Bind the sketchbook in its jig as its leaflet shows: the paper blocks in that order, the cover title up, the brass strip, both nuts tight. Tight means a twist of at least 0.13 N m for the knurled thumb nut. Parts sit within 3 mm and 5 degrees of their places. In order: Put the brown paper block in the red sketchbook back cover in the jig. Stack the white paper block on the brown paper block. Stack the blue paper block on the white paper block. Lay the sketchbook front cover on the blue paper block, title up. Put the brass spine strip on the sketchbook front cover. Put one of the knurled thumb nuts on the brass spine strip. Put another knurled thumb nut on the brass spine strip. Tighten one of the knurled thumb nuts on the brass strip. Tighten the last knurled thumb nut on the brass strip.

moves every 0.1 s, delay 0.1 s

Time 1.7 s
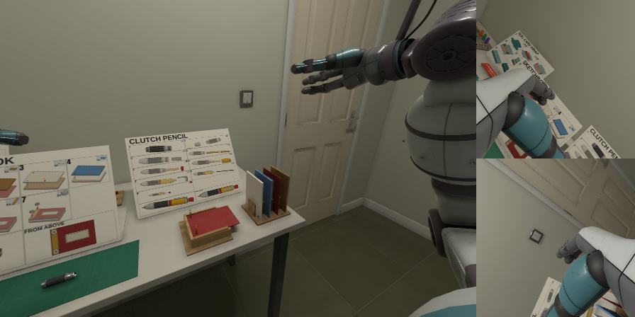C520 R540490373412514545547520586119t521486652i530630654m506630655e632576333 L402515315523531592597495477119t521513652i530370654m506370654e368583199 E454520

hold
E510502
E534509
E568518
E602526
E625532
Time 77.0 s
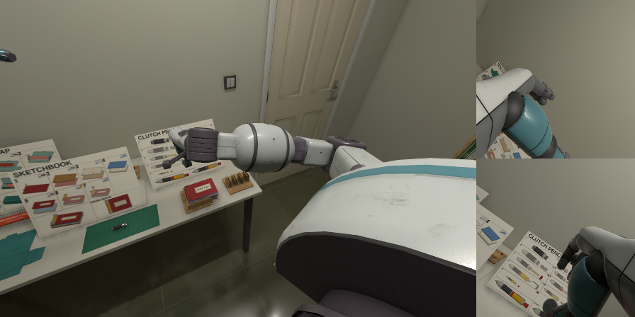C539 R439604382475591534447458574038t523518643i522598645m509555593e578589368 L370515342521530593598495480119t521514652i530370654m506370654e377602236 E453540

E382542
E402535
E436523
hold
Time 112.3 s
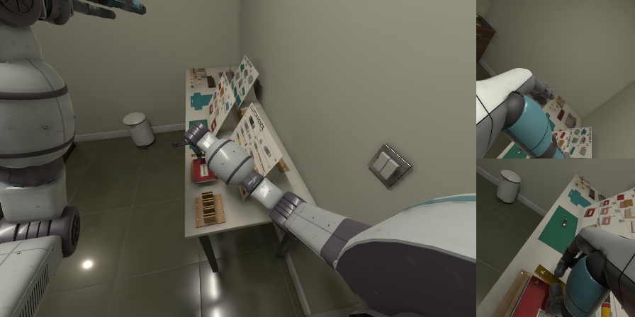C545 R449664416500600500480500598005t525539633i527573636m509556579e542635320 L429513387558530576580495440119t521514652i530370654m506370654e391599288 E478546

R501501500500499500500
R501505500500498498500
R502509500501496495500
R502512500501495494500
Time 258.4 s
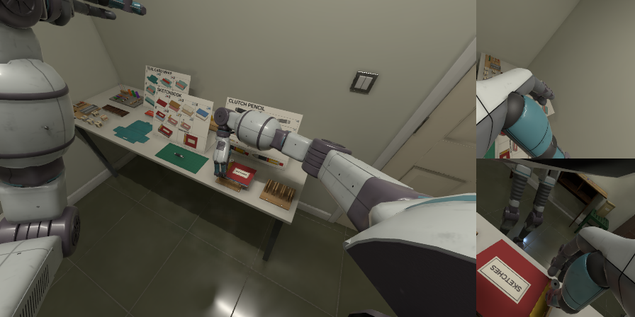C545 R482666392500600499470500404022t521537654i534579655m509579654e567600349 L429513388558530576580495440119t521514652i530370654m506370654e391600288 E478546

R500502500500501500500t500506500i500494500m500495500
R501502499500501500500t500507499i500494500m500495500
Rt500504499i500494500m500499500
R500502500500501500500t501508498i499497499m500498499
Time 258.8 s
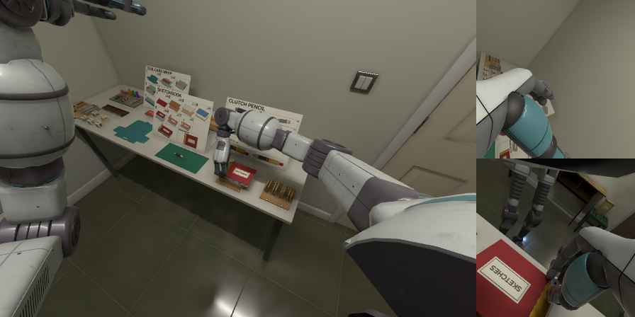C545 R482666392500600500469500405012t521541654i534572655m509574655e568600348 L429513388558530575580495440119t521514652i530370654m506370654e391600288 E478546

Rt503519494i498494497m500493496
R500502500499501500500t504529489i497489495m499488494
R500502500499502500500t504530488i497487495m499487494
R500502500500507500500t504530488i498487495m499486494
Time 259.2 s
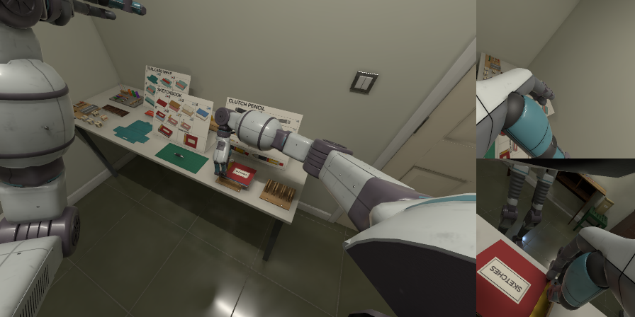C545 R482666392500600500468500405009t521543653i534572655m509574654e568600348 L429513388558530575580495440119t521514652i530370654m506370654e391600288 E478546

R500502499500513500500
R500501499500516501500t504528489i497486495
R501501499500516501500
R500501499500516501500
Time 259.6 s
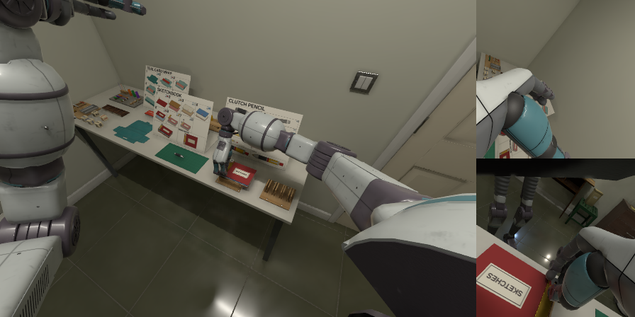C545 R482666392500600500452500412007t519544653i534571654m509573654e573602346 L429513388558530575580495440119t521514652i530370654m506370654e391600288 E478546

R500502499499516500500
R500502499500517500500
R500501500500517500500t509529489i497489495m499485493
R500501500500516501500e518503493
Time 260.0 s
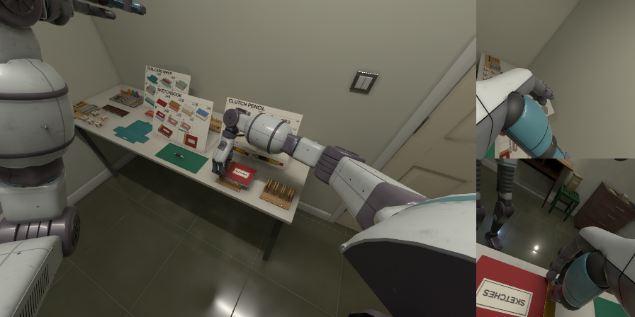C545 R482666392501600500434501425007t516544653i534569654m509574654e579605343 L429513388558530575580495440119t521514652i530370654m506370654e391600288 E478546

R499501500500516501500
R499501500500517501500t512528489
R499501500500517501500
R499501500500517500500t514528489i498490496m499483492
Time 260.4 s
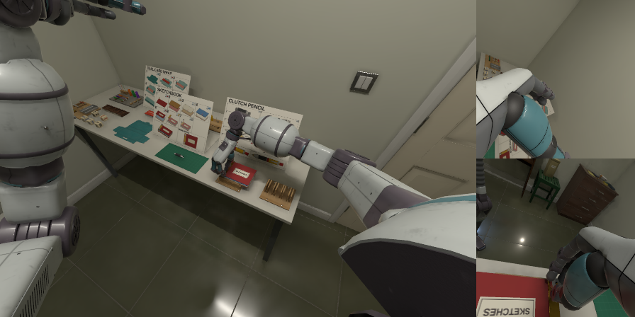C545 R482666392500600500419500442007t515545652i533569653m509575655e586606340 L429513387558530575580495440119t521514652i530370654m506370654e391599288 E478546

R499501501500517500500
R499501501500517501500
R499501501500517501500
R499501500500517500500t513528489i497492497m498481491
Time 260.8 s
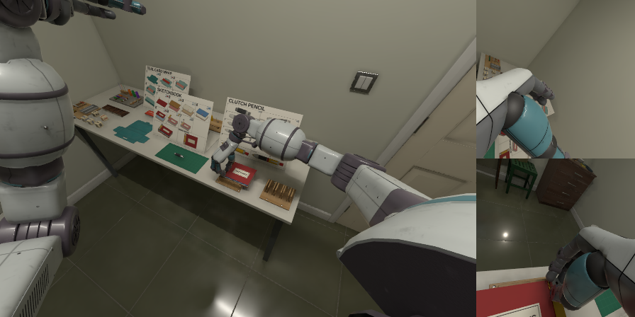C545 R482666392501600499409500458006t517545652i534567653m510576655e590607338 L429513387558530575580495440119t521514652i530370654m506370654e391599288 E478546

R499501501500516500500
hold
R499501501501505501500
hold
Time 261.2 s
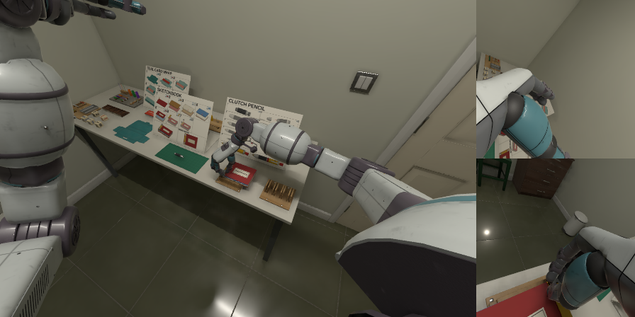C545 R482666391500600499403500476005t525545653i533566653m510576655e595608335 L429513387558530575580495440119t521514652i530370654m506370654e391600289 E478546

R500500503500501500500t496520492i499493497m498483492
Rt491518492i499492497m498488495
Rt490513495
Rt491509496i498490496m499492497
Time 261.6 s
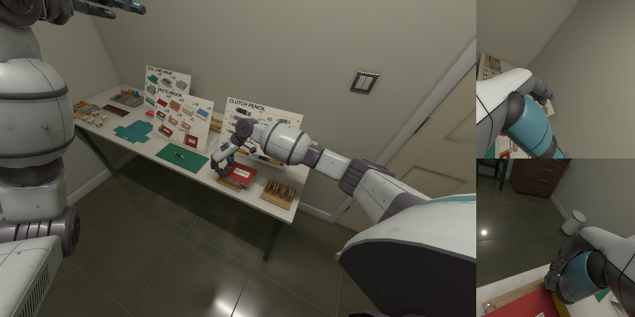C545 R482666391500600499402500478000t535559648i533570654m509570653e595608335 L429513387558530576580495440119t521514652i530370654m506370654e392600289 E478546

Rt492495501i499498498m500500499
Rt489480505i500507500m501509501
Rt489475505i501509500m501511501
Rt487472506m501511502
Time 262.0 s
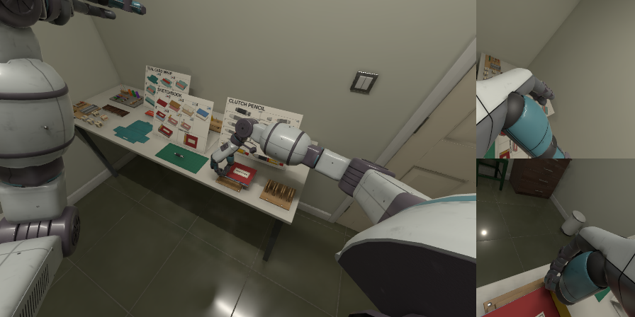C545 R481666391500600499402500478000t535556648i533575654m509575653e595608335 L429513387558530576580495440119t521514652i530370654m506370654e392600289 E478546

Rt485474504m500506501
Rt491489501m500502500
R500501500t498500500
Rt501505500m500499500
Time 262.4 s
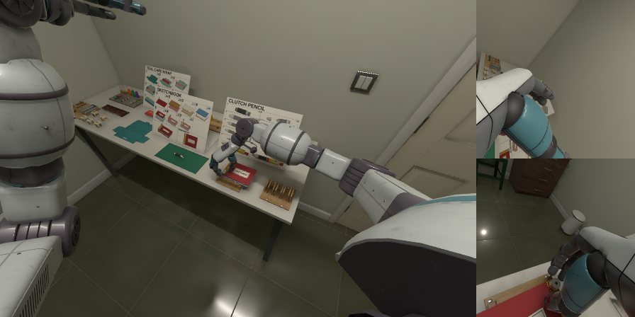C545 R482666391500600499402500478033t519528654i534581655m509583654e595608334 L429513387558531575580495440119t521514652i530370654m506370654e391599288 E478546

Rt502505500
R501500500
hold
R500498501
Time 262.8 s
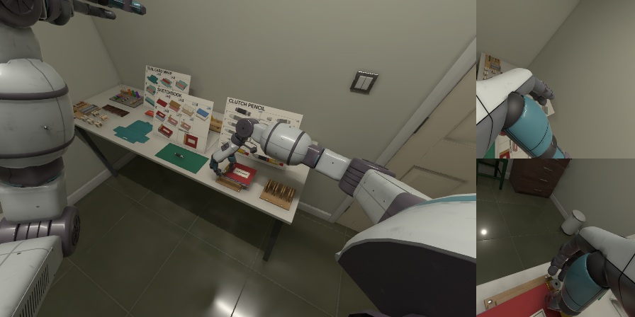C545 R482666392500600499402500478028t521533654i534581655m509582655e595608335 L429513387558530576580495440119t521514652i530370654m506370654e391600288 E478546

R500495500
R500490501500497500500
R502486504500493500500
R503485510500485500500
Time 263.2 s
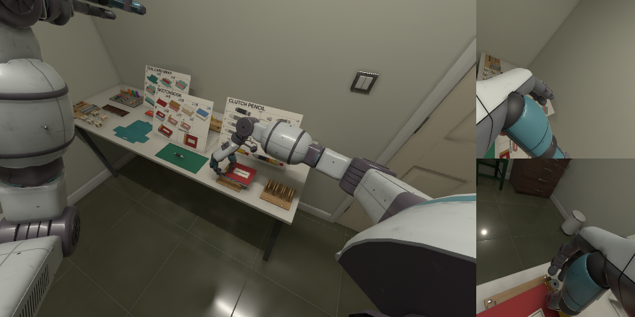C545 R482664392500600499403500477027t521534654i534581655m509582655e595607335 L429513387558530576580495440119t521514652i530370654m506370654e391599288 E478546

R505487518500475499500
R506490524500465499500
R507492529500458499500
R508493529499456499500e444474532
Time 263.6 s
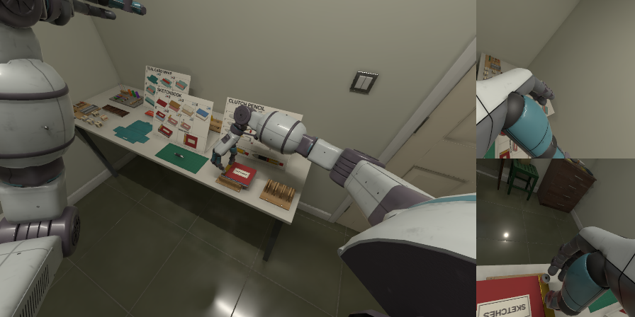C545 R484659398500600500415500448027t521534654i534581655m509582655e586603342 L429513387558530576580495440119t521514652i530370654m506370654e391599288 E478546

R507493527499457499500e443471529
R507493523500464498500
R505495517500474498500
R504497510500484498500
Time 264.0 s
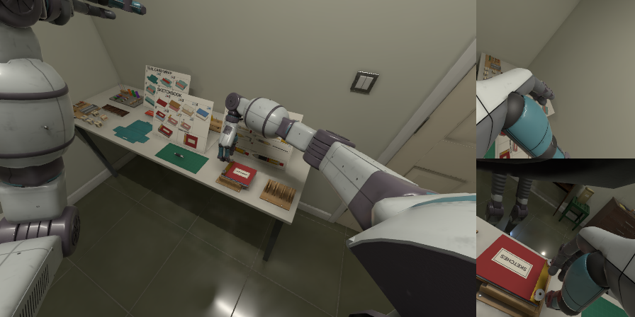C545 R487656409498600499457499410027t521534654i534581655m509582655e566593352 L429513387558530576580495440119t521514652i530370654m506370654e392599288 E478546

hold
R500500501
hold
hold
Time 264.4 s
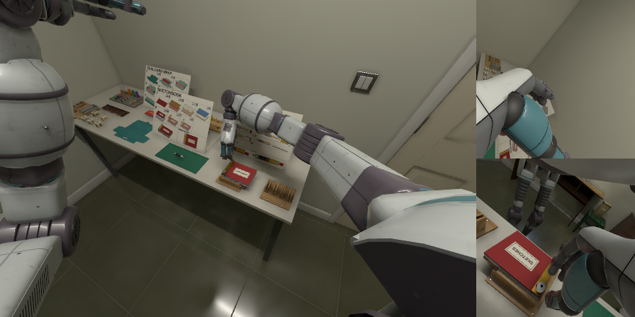C545 R488656412500600499470499405027t521534654i534581655m509582655e560590354 L429513387558530576580495440119t521514652i530370654m506370654e391600288 E478546

R502504499t501501500i500499500
R503509498t501505499i499497499m500498499
R506515496500499500500t500502500i500499500m500499500
R506517496t500501500m500499500
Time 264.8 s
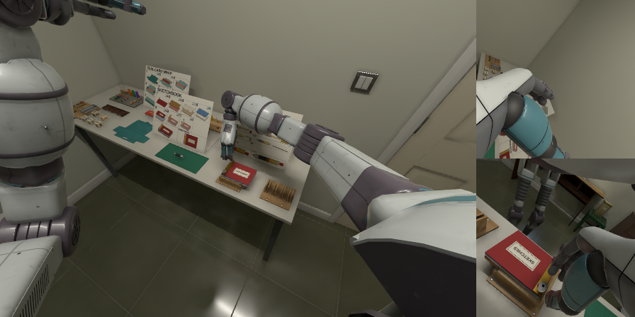C545 R489657411500600499470499405026t521535653i534580655m509581654e560591354 L429513387558530575580495440119t521514652i530370654m506370654e392600288 E478546

R505517497
R502514498
R500510499
R500507500
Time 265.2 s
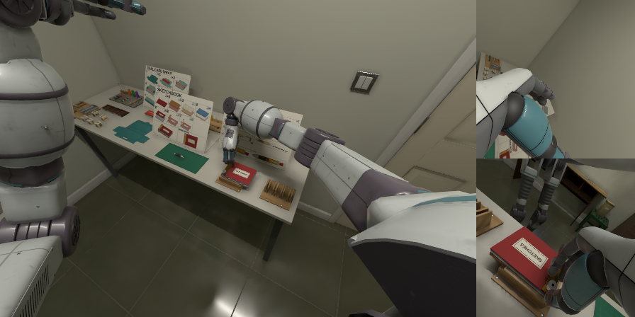C545 R491663410500600499471499404024t521536653i534580655m509581654e561594353 L429513387558530576580495440119t521514652i530370654m506370654e391599288 E478546

R500504500
hold
hold
hold
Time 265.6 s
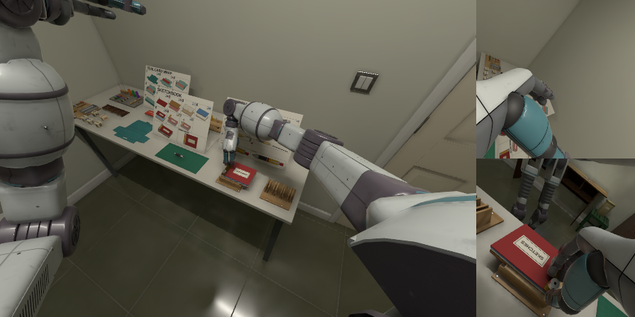C545 R491665410500600499471499404024t521536653i534580655m509581654e560594352 L429513387558530576580495440119t521514652i530370654m506370654e391599288 E478546

R501500500501501500500t500504500i500496500m500497500
R500500500501502500500t500505500i500494500m500495500
R501500500500503500500t500505500m500495500
R500500500500506500500t500504500i500496500m500495500
R500501500500521500500t500506498i499498499m500498499
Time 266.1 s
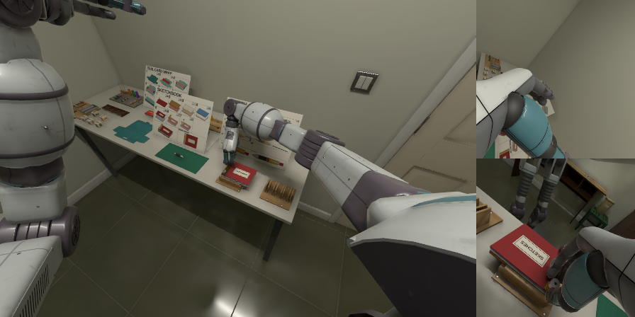C545 R491665410500600500468500405016t522539654i534575655m509576654e561595352 L429513387558530575580495440119t521514652i530370654m506370654e391600288 E478546

R500501500500538500500t501512496i499495498m500496498e540513487
R502500499500549501500t501509497i499497498m500498498
R502499499500551501500t502510497i499496498
R501499499501551502500t503514496i499493498m499496498
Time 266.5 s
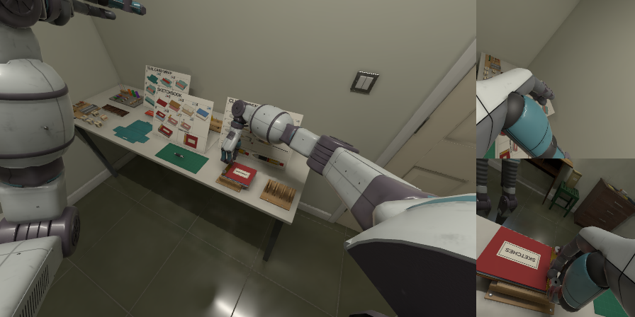C545 R491666410502600500431501428011t520543652i534574654m509574653e574599348 L429513387558530575580495440119t521514652i530370654m506370654e392600288 E478546

R500499499501551502500t504516495i498492498m499494498e554510473
R500499499501549502500t504517494i498490497m499493497
R500499499501547502500i498490497m500493497e538515471
R499500498501546502500t504516495e521535463
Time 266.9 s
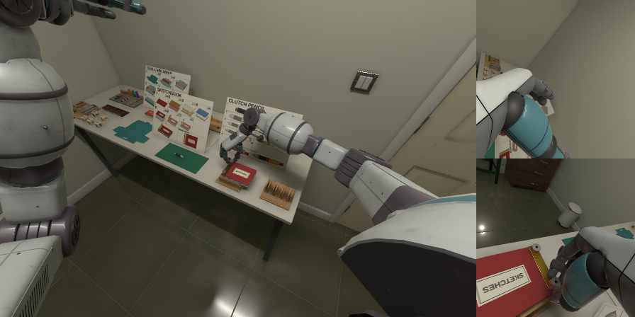C545 R491666410502600499401502489009t520544652i534574654m508573653e594603339 L429513387558530575580495440119t521514652i530370654m506370654e391599288 E478546

R498500498502546502500t503515496m500495498e502553455
R498500499502547501500t503514496i498491497e491552456
R499500499502547500500i498493498
R499500500502548499500t504512496i499494498m500496499e483533473
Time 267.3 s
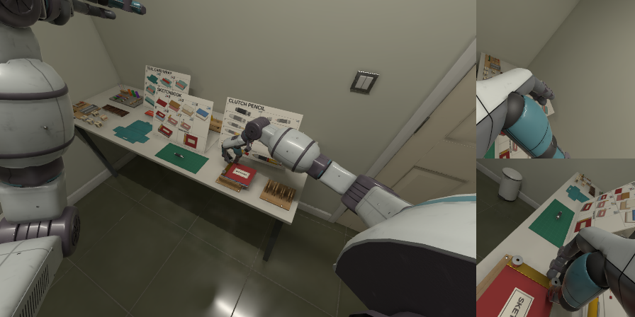C545 R491666409500600498414501551009t520543653i534573654m509573653e597620323 L429513387558530575580495440119t521514652i530370654m506370654e391599288 E478546

R499500500502549499500t504511497m500497499
R498500500501550500500t504510497i499494498
R498500500501551499500t503509498m500497499
R498500500501551498500t503508498i498495498m500498499
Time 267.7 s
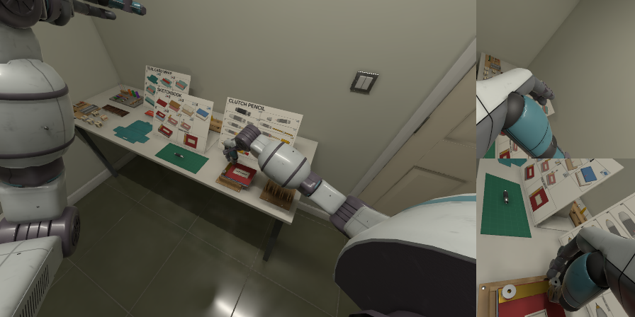C545 R491666409499600499464501593009t521543653i534573654m509573653e588633313 L429513387558530575580495440119t521514652i530370654m506370654e391600288 E478546

R498500500501552498500
R498500501501551498500e437513499
R498500501501551498500
R499500501500542497500t503510497i499494498m500497499
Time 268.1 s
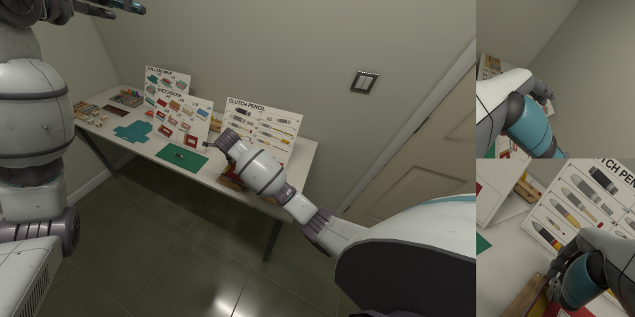C545 R491666409498600499534501594010t521543653i533574654m509573653e565641309 L429513387558530576580495440119t521514652i530370654m506370654e392599289 E478546

R499500500500524497500
hold
hold
hold
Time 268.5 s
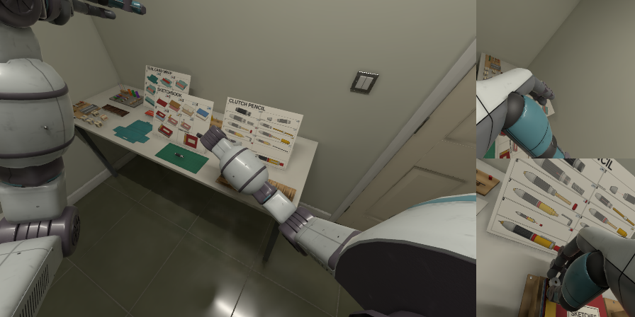C545 R491666409499600500567501574010t521543653i534574654m509573653e551642310 L429513387558530576580495440119t521514652i530370654m506370654e392599288 E478546

Rt502508498i499495499
R500499500500496500500t501503499i500498499m500499499
R501498500500479500500t500499500i500501500m500501500e530499499
R501497500500461500500
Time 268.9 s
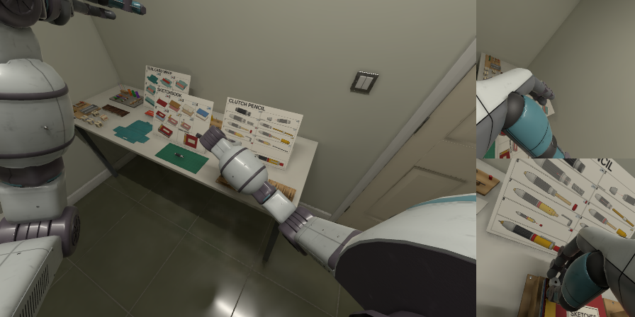C545 R490666409500600500565500576010t521543653i534574654m509573653e551642310 L429513387558530576580495440119t521514652i530370654m506370654e392599288 E478546

R502497500500451500500t500499500m500501500
R502498499500449501500i500501500m500501500e564487501
R501499499500448502500t500498500i500503500m500503500
R500499499499448502500t500497500i500503500
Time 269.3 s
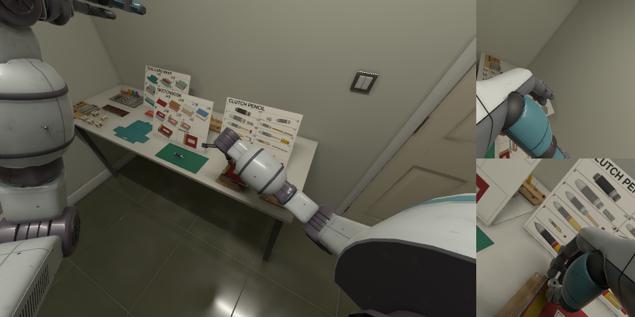C545 R491665410502600500502500600014t521541653i534576654m509575653e578637312 L429513388558530575580495440119t521514652i530370654m506370654e391599288 E478546

R501500500499449502500t500498500
R501499501499449502500t500498500i500501500m500501500
R501499501499451502500m500501500
R501499501499452502500
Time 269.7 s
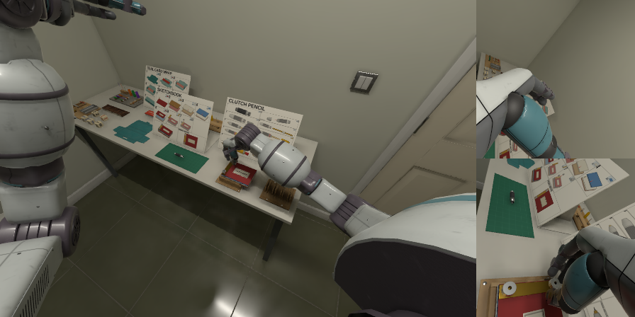C545 R491665409503600500443501582019t521538653i534579654m509577653e592628317 L429513388558530575580495440119t521514652i530370654m506370654e391600288 E478546

R501500501498453502500
R501500501498454502500t500499500m500501501
R500499501498453502500
R499500501498452501500e472487527
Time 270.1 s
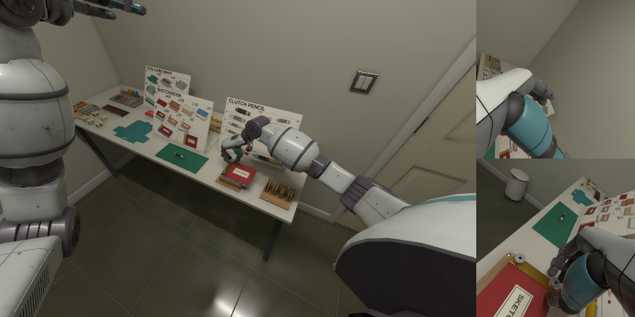C545 R491665409501600501403501523021t521537653i534578654m509578654e595615329 L429513388558530576580495440119t521514652i530370654m506370654e391600288 E478546

R498499501498451500500
R498500501498450500500
R498498501499449500500i500501500
R498499501499448499500m500501500
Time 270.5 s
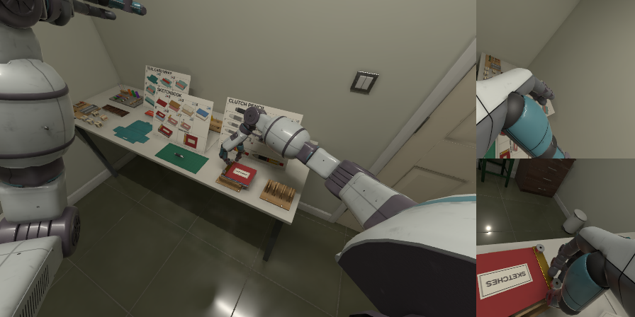C545 R492665410500600501410500456021t521537653i534578654m509579654e580609340 L429513387558530576580495440119t521514652i530370654m506370654e391599288 E478546

R498501500499448498500
R498501500499449498500
R498500500499460498500
R499500500499478498500
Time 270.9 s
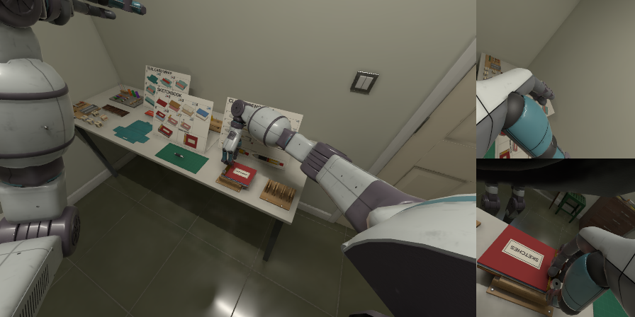C545 R491665410499600501460500408022t521537653i534579654m509580655e561601349 L429513387558530576580495440119t521514652i530370654m506370654e392599288 E478546

hold
hold
hold
R499499500500501500500t501501500i500499500m500498500
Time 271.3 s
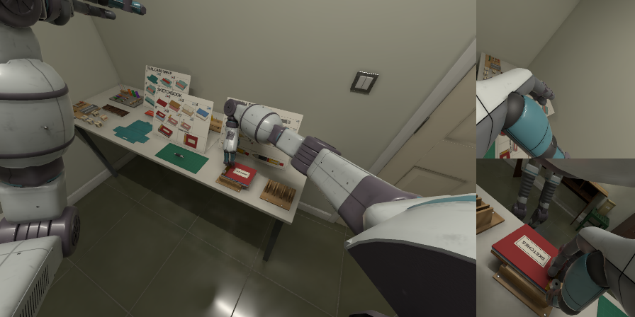C545 R491665410500600500470500404022t521537653i534579654m509580655e559600350 L429513387558530575580495440119t521514652i530370654m506370654e391599288 E478546

R499499500500502500500t501504500i500496500m500495500
R499499500500503500500
R500500500500506500500i500496500m500495500
R500500500500521500500t500501500i499500500m500499500
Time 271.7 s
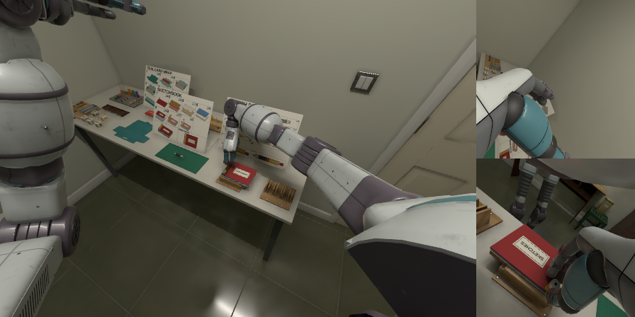C545 R491665410500600500467500405016t522539653i534576654m509575655e560600349 L429513387558530575580495440119t521514652i530370654m506370654e392599288 E478546

R501501499500538500500t501509498i499497499m500496498
R502501499500548501500t502518494i499493497m500493496e548522478
R502500499500551501500t503522492i499490496m499491495
R502499499500551501500t503519493i499492497
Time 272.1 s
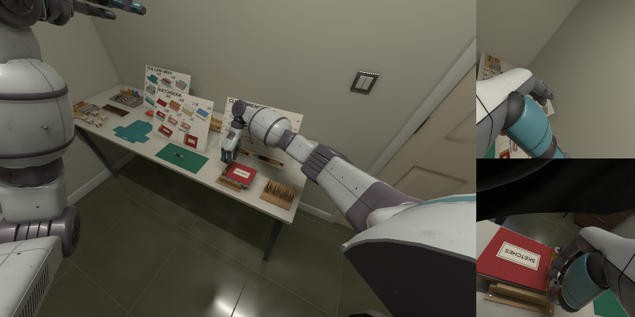C545 R491665410501600500431501428011t521542652i533574654m509573653e571606344 L429513387558530575580495440119t521514652i530370654m506370654e392600288 E478546

R501499498501551502500t503520493i498490497m499490496
R500499498501550502500t503521493i498489497
R500499498501549502500
R499499499501548502500t503520493i498490497e523525465
